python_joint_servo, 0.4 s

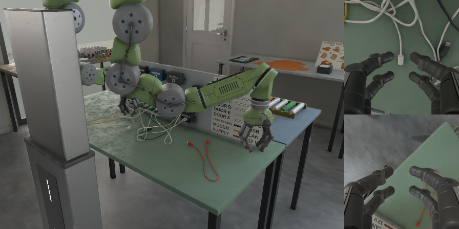R joints 49 -14 64 61 57 -144 -127, 353 -504 185, 0 0 -100, -72 70 0, 24, tips 19 -20 147, 18 20 147, -18 20 147, -18 -20 147. L joints 11 -34 80 44 36 -111 138, 434 262 92, 0 0 -100, 39 -92 0, 24, tips 19 20 147, 18 -20 147, -18 -20 147, -18 21 147. Torso joints 819. Base. Camera -513 -865 665, 70 61 -37, 65 -76 0
right.servo_j([0.847, -0.247, 1.114, 1.073, 1.001, -2.516, -2.219])
right.gripper.move(0.024)
right.move_thumb(0.019, -0.020, 0.147)
right.move_index(0.018, 0.020, 0.147)
right.move_middle(-0.018, 0.020, 0.147)
right.move_ring(-0.018, -0.020, 0.147)
left.servo_j([0.184, -0.586, 1.400, 0.770, 0.627, -1.932, 2.416])
left.gripper.move(0.024)
left.move_thumb(0.019, 0.020, 0.147)
left.move_index(0.018, -0.020, 0.147)
left.move_middle(-0.018, -0.020, 0.147)
left.move_ring(-0.018, 0.021, 0.147)
torso.move(0.819)
base.move(0.000, 0.000, 0.000)

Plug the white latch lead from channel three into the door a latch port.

right.move_thumb(0.019, -0.019, 0.146)
right.move_index(0.018, 0.021, 0.147)
right.move_middle(-0.018, 0.021, 0.146)
right.move_ring(-0.018, -0.021, 0.146)
left.servo_j([0.192, -0.536, 1.289, 0.747, 0.569, -1.803, 2.354])
left.move_thumb(0.019, 0.021, 0.147)
left.move_index(0.018, -0.020, 0.146)
left.move_middle(-0.018, -0.021, 0.147)
